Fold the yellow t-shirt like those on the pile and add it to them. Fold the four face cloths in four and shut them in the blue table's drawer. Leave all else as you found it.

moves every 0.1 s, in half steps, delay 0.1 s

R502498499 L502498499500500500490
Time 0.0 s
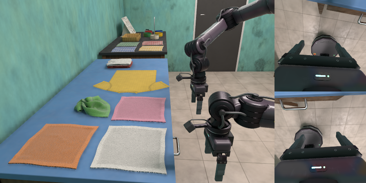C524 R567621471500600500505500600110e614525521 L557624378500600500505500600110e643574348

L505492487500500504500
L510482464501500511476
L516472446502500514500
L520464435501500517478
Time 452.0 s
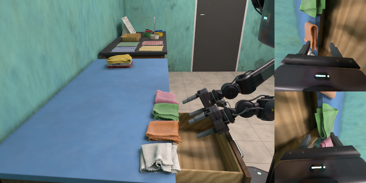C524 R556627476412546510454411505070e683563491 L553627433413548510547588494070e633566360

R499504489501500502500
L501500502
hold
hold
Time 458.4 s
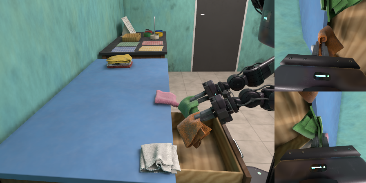C524 R564615473413549510452413505011e690559494 L559614433413548510547588494009e635564356

R530504479500500496500 L528506480500500496500
R523510476499500494500 L523510476500500496500
R518514474499500494500 L519512473500500496500e499484478
R513516474499500494500 L513514474500500496500
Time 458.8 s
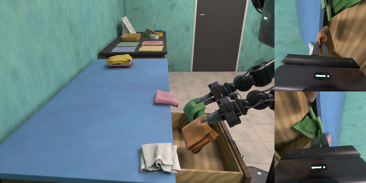C524 R569616467415551510449414506011e692557492 L564617427414551510550586494009e636561351

R510514476499502494500 L509514475500500496500
R508514477 L508514477500500496500
R507512480500500496500 L508510482500498496500
R506506490 L506506490
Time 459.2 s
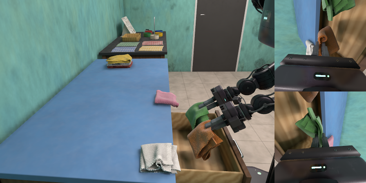C524 R570620462417554510446416506011e691557488 L566620422416554510553584494009e636558347

L503502498499500498500
hold
hold
L501498502
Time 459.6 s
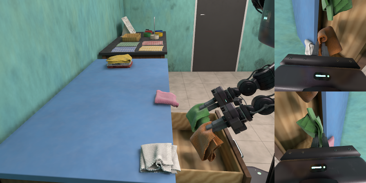C524 R571620462417555510446416506011e691557488 L566620422417554510554584494009e636558346

hold
hold
L500498504
hold
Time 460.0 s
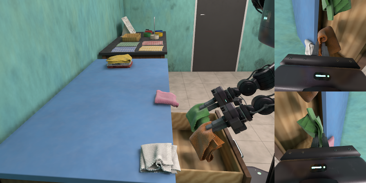C524 R571620462417555510446416506011e691557488 L566620422417554510554584494009e636558347

hold
hold
hold
hold
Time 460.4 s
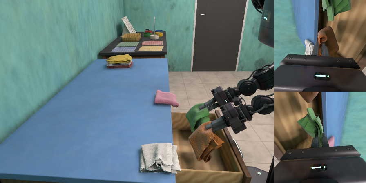C524 R571620462417555510446416506011e691557488 L566620422417554510554584494009e636558347

hold
hold
hold
hold
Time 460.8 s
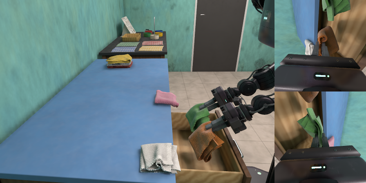C524 R571620462417555510446416506011e691557488 L566620422417554510554584494009e636558347

hold
hold
hold
hold
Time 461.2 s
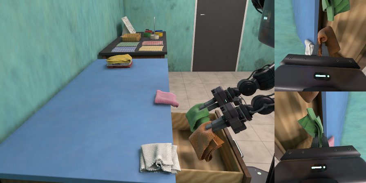C524 R571620462417555510446416506011e691557488 L566620422417554510554584494009e636558347

hold
hold
hold
hold
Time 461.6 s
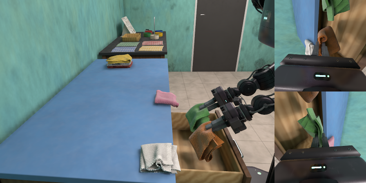C524 R571620462417555510446416506011e691557488 L566620422417554510554584494009e636558347

hold
hold
hold
hold
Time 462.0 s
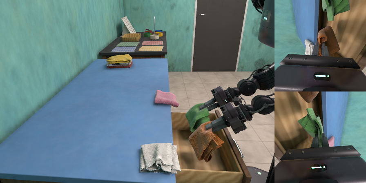C524 R571620462417555510446416506011e691557488 L566620422417554510554584494009e636558347

hold
hold
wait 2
R495508503 L494508501
R488518502498500501500e482518512 L488518502
